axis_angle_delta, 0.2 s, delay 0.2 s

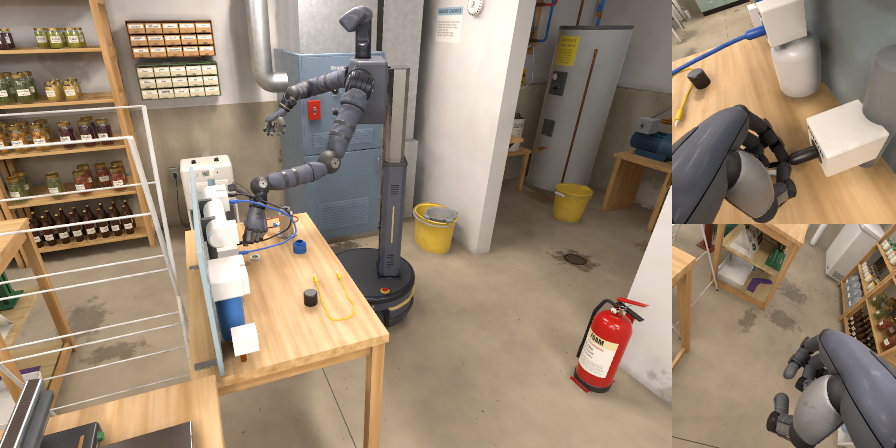R 469 6 271, -4 13 -99, 97 23 0, 8, tips 18 30 106, 18 64 108, 6 43 74, -10 41 66, -21 40 60. L 483 696 60, 37 15 -92, 37 -93 0, 0, tips 17 -39 107, 19 -53 109, 7 -45 64, -10 -42 57, -22 -41 51. Base. Camera 117 1928 766, 3 -89 -45, -100 -3 -1

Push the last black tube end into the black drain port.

right position: -0.1 -0.1 0.1; rotation: 0.69 -0.69 0.19 0.1; gripper: 0.8; thumb: 0.0 0.0 0.0; index: 0.0 0.0 0.0; middle: 0.0 0.0 -0.1; ring: 0.0 0.0 -0.1; little: 0.0 0.0 0.0
left position: -0.1 -0.1 0.0; rotation: 0.31 -0.16 -0.94 0.1; gripper: 1.1; thumb: 0.1 1.0 0.0; index: -0.1 -1.2 -0.1; middle: 0.0 0.1 1.0; ring: 0.0 0.2 0.7; little: 0.1 0.1 0.6
base: 0.0 0.0 0.1
